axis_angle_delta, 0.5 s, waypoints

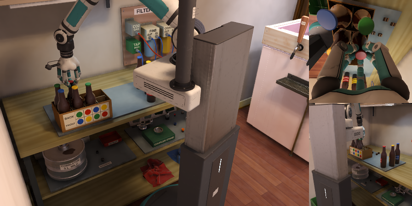R 593 244 220, 6 -1 -100, 49 -87 4, 23, tips 0 -20 146, 20 -6 147, 12 16 147, -11 15 147, -18 -6 147. Base. Camera -579 899 888, 57 -63 -52, -74 -68 1

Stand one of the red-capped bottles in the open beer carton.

position: -0.1 -0.1 2.0; rotation: -0.51 0.86 0.05 0.1; gripper: 4.5; thumb: 0.0 -1.1 0.0; index: 1.0 -0.3 -0.1; middle: 0.8 1.1 -0.1; ring: -0.7 1.0 -0.1; little: -1.1 -0.4 -0.1
base: 0.0 0.0 0.0
